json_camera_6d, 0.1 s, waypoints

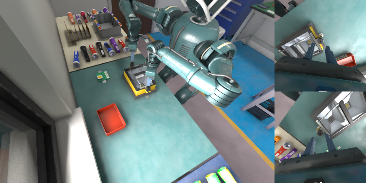R -30 -226 842, -5 59 80, -3 80 -59, 36. L 68 -59 726, -6 60 80, -24 77 -59, 36. Base. Camera 690, 5 -60 -80
{"right": {"position": [-0.030, -0.226, 0.842], "rotation": [0.998, 0.053, 0.029, -0.025, 0.804, -0.595], "gripper": 0.036}, "left": {"position": [0.068, -0.059, 0.726], "rotation": [0.969, 0.227, -0.101, -0.242, 0.770, -0.591], "gripper": 0.036}, "base": [0.000, 0.000, 0.000]}

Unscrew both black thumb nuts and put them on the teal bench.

{"right": {"position": [-0.031, -0.216, 0.857], "rotation": [0.998, 0.050, 0.031, -0.022, 0.804, -0.595], "gripper": 0.036}, "left": {"position": [0.068, -0.048, 0.740], "rotation": [0.970, 0.222, -0.097, -0.235, 0.772, -0.591], "gripper": 0.036}, "base": [0.001, 0.001, -0.001]}
